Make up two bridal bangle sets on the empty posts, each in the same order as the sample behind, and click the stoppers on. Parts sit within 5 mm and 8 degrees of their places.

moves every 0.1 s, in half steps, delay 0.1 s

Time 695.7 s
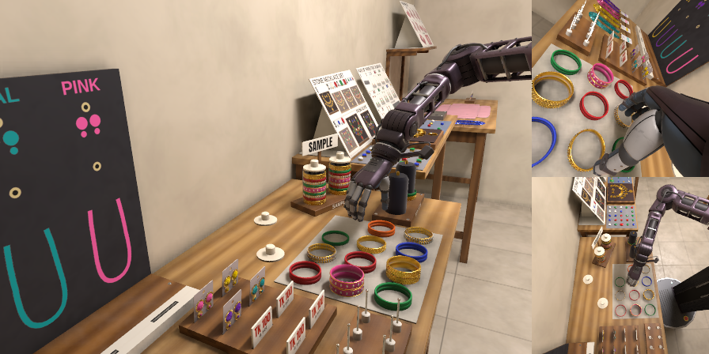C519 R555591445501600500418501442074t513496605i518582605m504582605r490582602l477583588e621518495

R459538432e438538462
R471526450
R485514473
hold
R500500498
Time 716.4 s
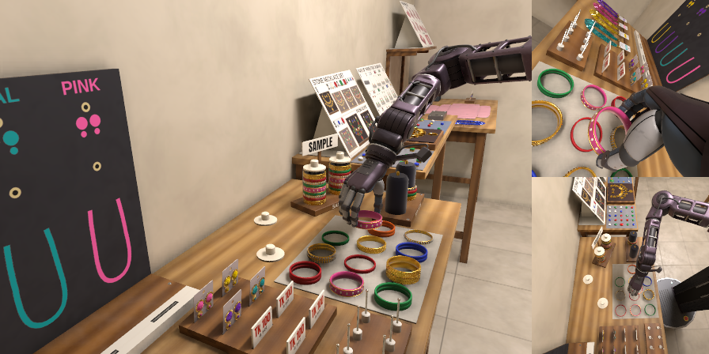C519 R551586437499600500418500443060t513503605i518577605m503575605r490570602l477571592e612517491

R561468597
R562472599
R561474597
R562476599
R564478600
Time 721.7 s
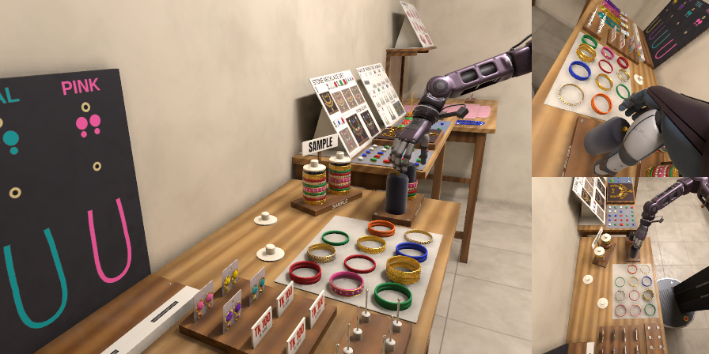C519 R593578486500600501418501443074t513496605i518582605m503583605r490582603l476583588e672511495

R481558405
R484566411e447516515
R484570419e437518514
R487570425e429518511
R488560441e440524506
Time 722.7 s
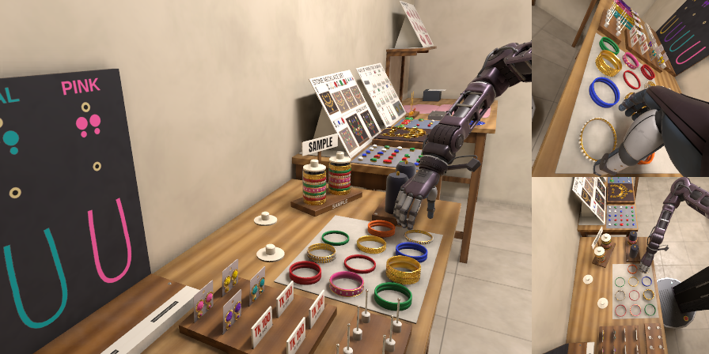C519 R587601457500600500418500443074t513496605i518582605m503583605r490582603l476583588e652518499

hold
R500524500
R500546500
R502554500
R500544498
R500526498
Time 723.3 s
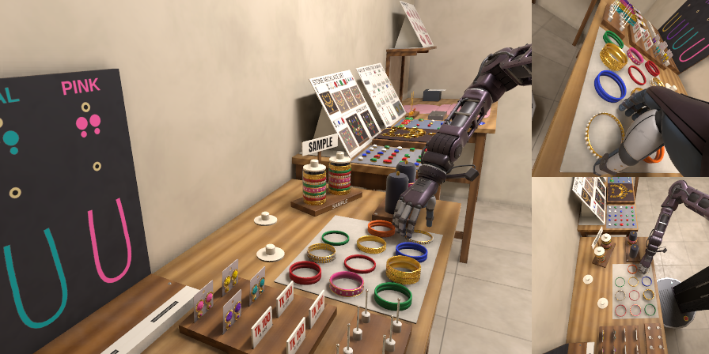C519 R587608458500600500418500443074t513496605i518582605m503583605r490582603l476583588e649521499

R500510498
hold
Rm501501500
hold
Rt500504500i500495500m500494501r500496500l500493503
Rm500494501
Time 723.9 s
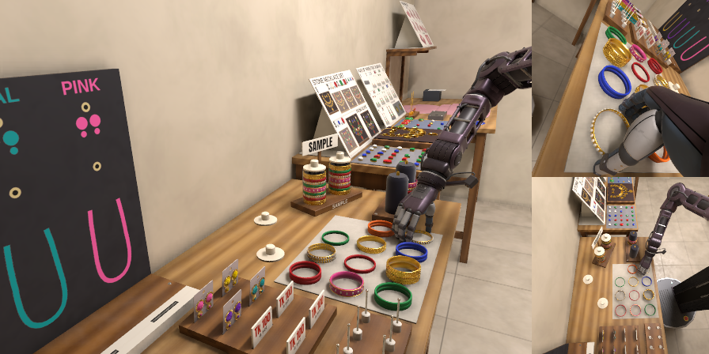C519 R587611458499600500418499443073t513496605i518582605m503582605r490582603l476583588e648523498

R502502500t500505500
Rt500505500i500496500r500496500
Rt500505500r500496500
R502504500t500501500i499500500m500499500r500495500l501499500
Rt500505500i500498500m500498500
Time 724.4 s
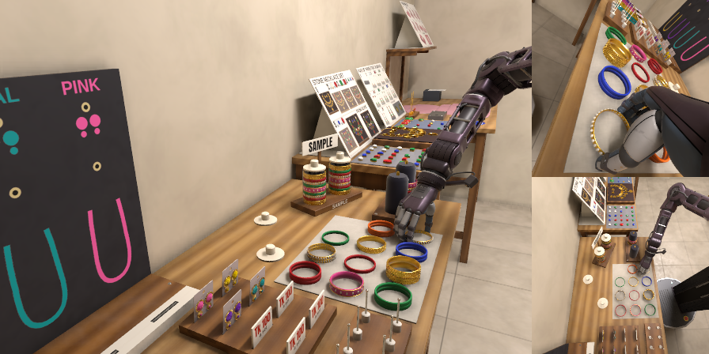C519 R587611457499600500418499442065t513501604i518577605m503580605r490576602l476576591e648523498

Rt500510501i500495500m500497500
Rt500513501i500493501m500496501
hold
R500490500t501513500i500493500m500494500r500499500l500498500
R500470502i499491500
R501438508t501510500m500497500
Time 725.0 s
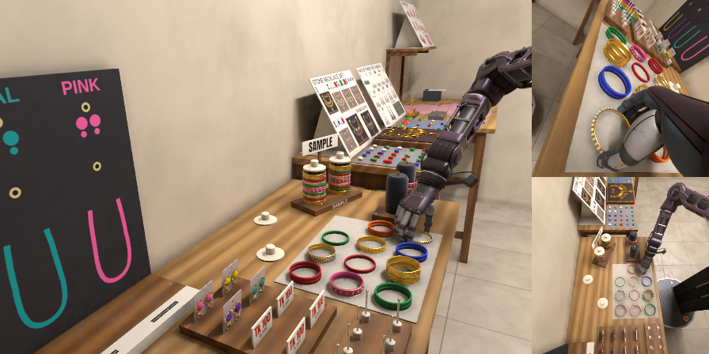C519 R588610458500600500418500443061t512504605i518578606m503578605r490573602l477575591e648523498

R503410516
R507396529
R510396543
R512404559
R513412575
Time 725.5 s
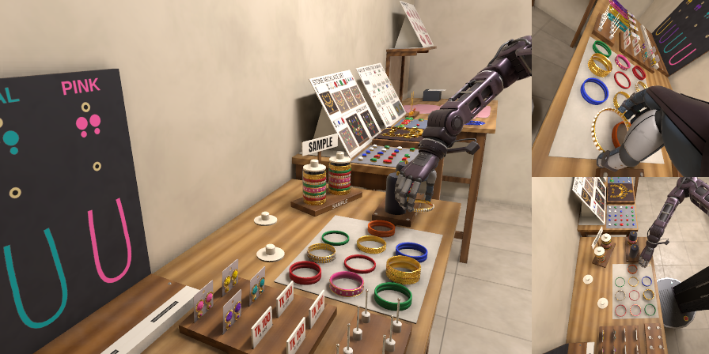C519 R589590464500600501418500443061t513503605i517577605m503577605r490572602l477573591e661513498

R516428589
R519444599
R520462607
R519480613
R519498613
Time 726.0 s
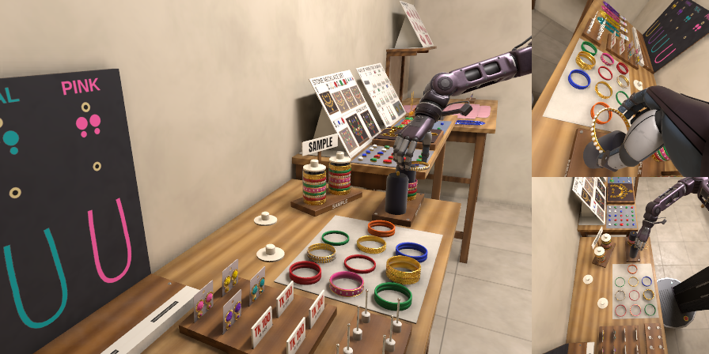C519 R593574486500600500418500442061t513503605i517577605m503577605r490572602l477573591e674512495

R519510613
R517516599
R513518577
R509514547
hold
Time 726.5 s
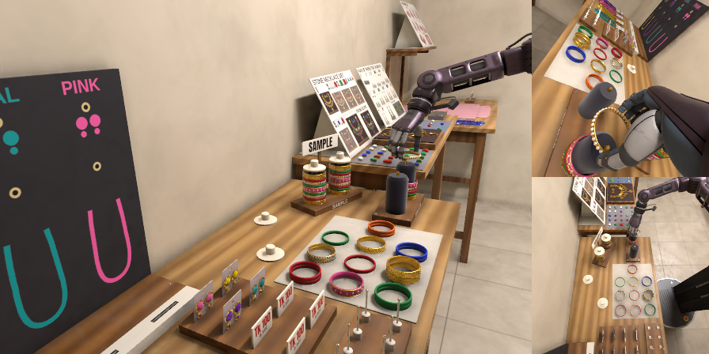C519 R597575512500600499418499442061t513503605i517577605m503577605r490572602l477573591e670511496

hold
R500500498
hold
R500504498
R500522498
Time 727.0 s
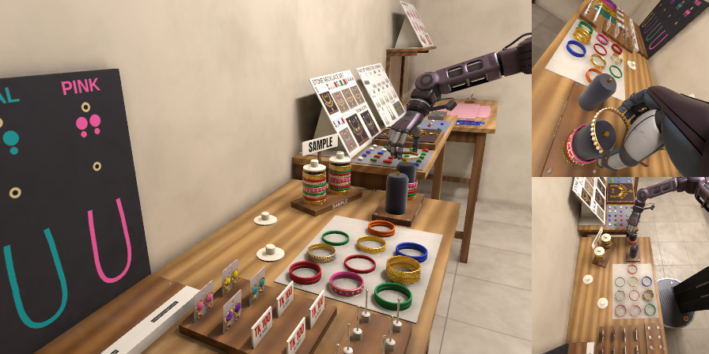C519 R598576514500600500418500443061t513503605i517577605m503577605r490572602l477573591e668511497

R500544498
R500560500
R500566500
R500560498
R500548496
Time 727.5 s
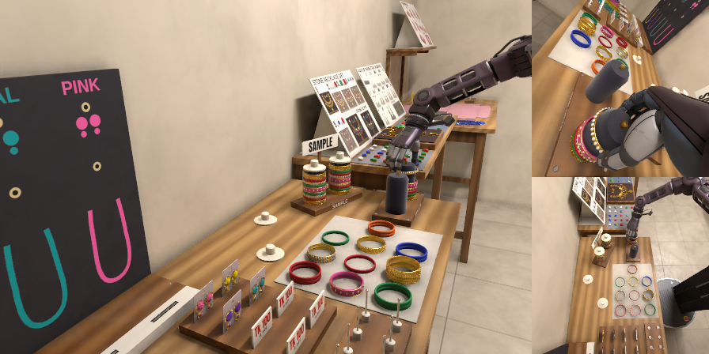C519 R598589515500600500418500442061t513503605i517577605m503577605r490572602l477573591e664513498

R500528498
hold
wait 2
R500498498t500508500i500493501m500499500
Rt500503500i500497500
R500496498t500499500i500501500m500501500r500501500l500501500
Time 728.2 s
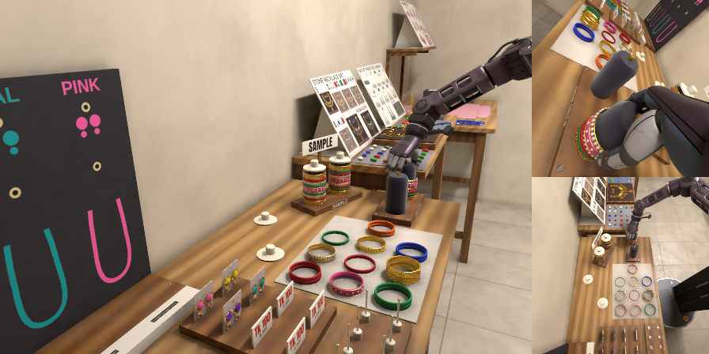C519 R598594515500600500418500443061t513503605i518578605m503577605r490572602l477573591e661514498

R500492498t500497500i500503500m500503500r500504500l500502500
R500472498t500495500i500505500m500505500r500506500l501503500
R500446496
R495420488i500502500r500507500l500507497
R488408477t500498500l499507497
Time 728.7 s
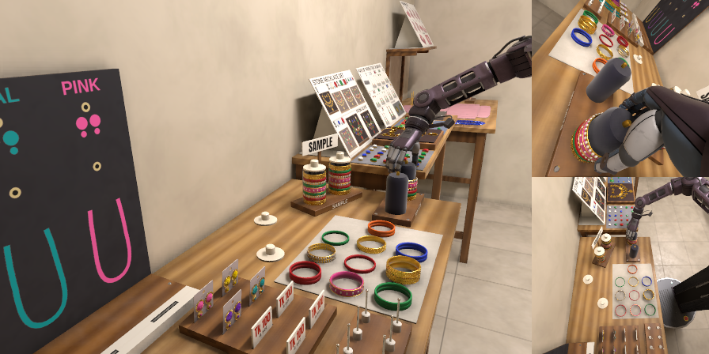C519 R598587514500600500418500443072t513498605i518583605m503581605r490578603l478577591e664513498

R469418451
R453444426
R441472405l499502499
R434494398
R434512394m501501500
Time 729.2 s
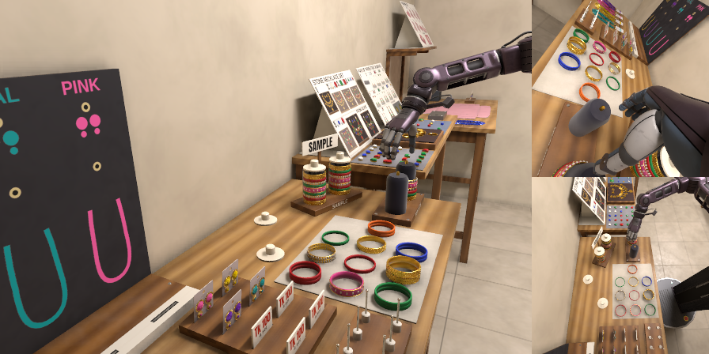C519 R588572499500600501418501443073t513496605i518583605m503582605r490582603l477582589e668511497

R434520394e443500513
R438528395e435498512
R438532397e423496511
R438538399
R438540399
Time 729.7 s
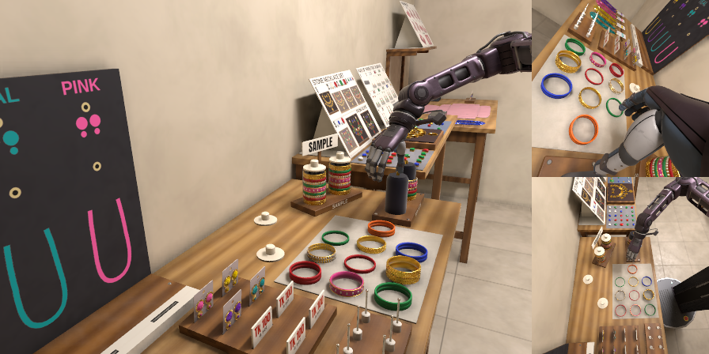C519 R573579474500600501418501443074t513496605i518583605m504583605r490582603l477581589e653511499

R440544399
R440546401
R440548401
R440550401
R443550405
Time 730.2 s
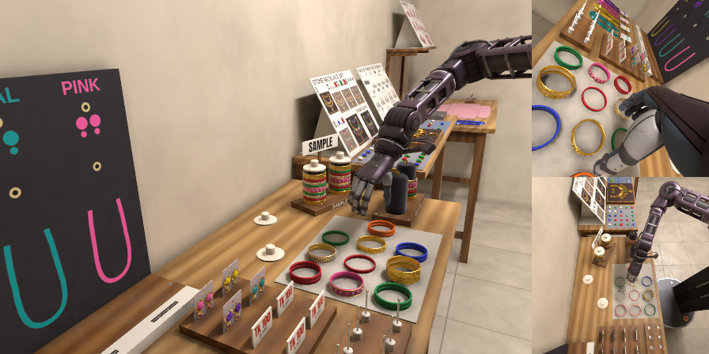C519 R557590449500600500418500442074t513496605i518583605m504583605r490582603l477581589e627515497

R445550411
R455542428
R465532445
R481518472
hold
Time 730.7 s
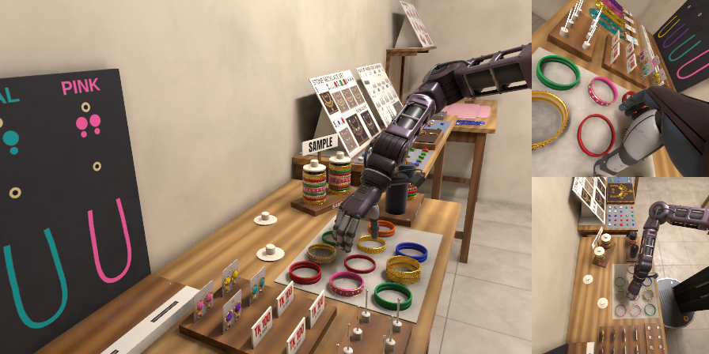C519 R546600431500600500418500442074t513496605i518583605m504583605r490582603l477581589e609526487

R500500498
hold
hold
R502524498
R502548498
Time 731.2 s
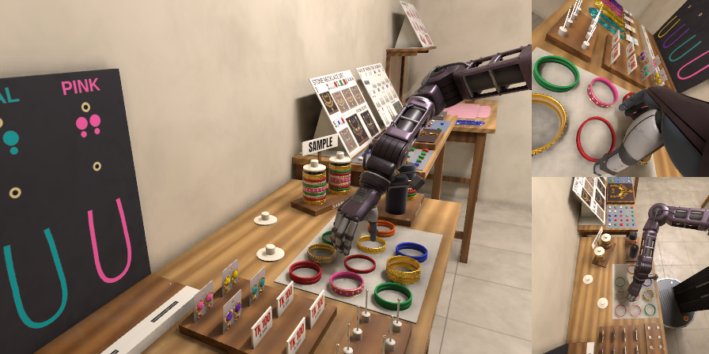C519 R546601431500600500418500443074t513496605i518583605m504583605r490582603l477581589e608528486

R502558498e495530486
R500548498
R500528498
hold
hold
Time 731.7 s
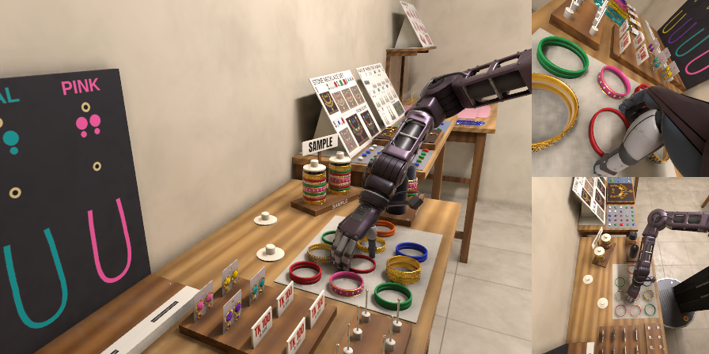C519 R546611431500600500418499443073t513496605i518583605m504582605r490582603l477581589e607533484

hold
Rt500504500i500495500m500494500r500496500l500495502
hold
Rt500504500i500495500
Rt500505500i500495500m500494501r500496500
Rt500505500m500494501
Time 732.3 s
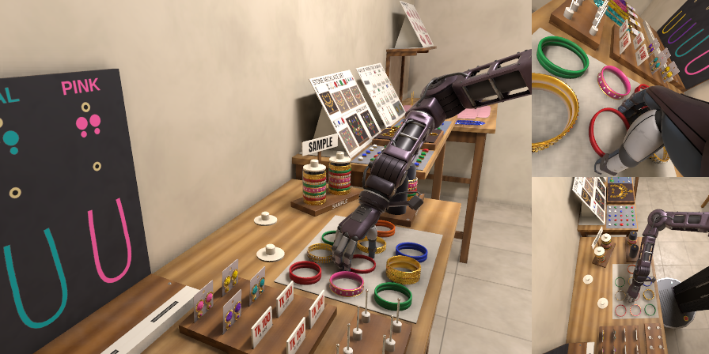C519 R546611430499600500418499443067t513499604i518577605m503580605r490578603l477575592e607534484

Rt500505500r500496500
Rt500503500i500499500m500499500r500495500l500499500
Rt500507501i500496500m500498500
Rt501512501i500493500m500496500
Rt501512501i500492501
R502500500t501513500i500491500m500495500l499501499
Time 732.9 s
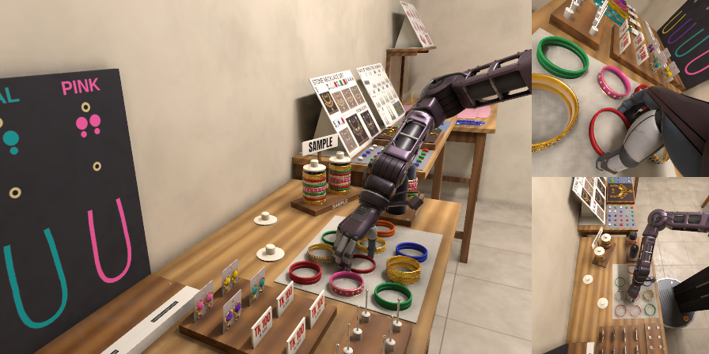C519 R546611430499600500418499443064t512501605i518576605m503579605r490572603l478571593e607534484

R504482504r500499500
R507460511l499502499
R519434528
R533424547
R544422564
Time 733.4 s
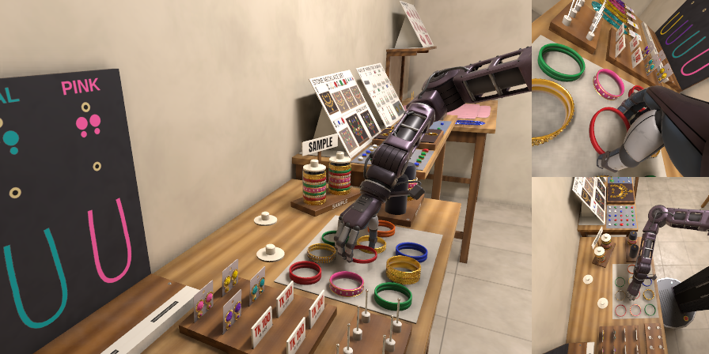C519 R547604433500600500418500443061t513503605i518576605m503576605r490571603l478570593e609529487

R549428574
R552434579i499490500e582436538
R552440581e587442532
R554444583
R556448585
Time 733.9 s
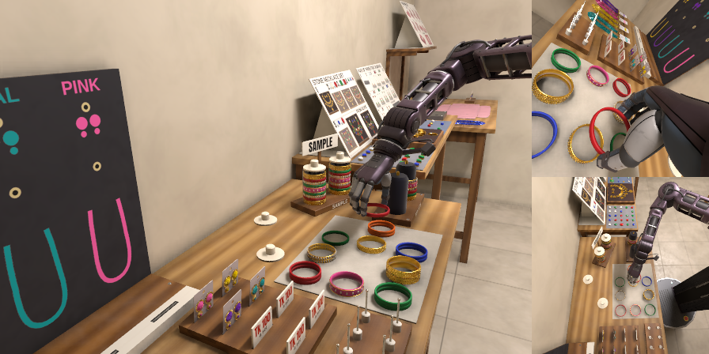C519 R559587452499600500418500443061t513503605i518576605m503576605r490571603l477570593e628514497

R559454589500500498500
R559460591
R559468593
R559472595
R559478595
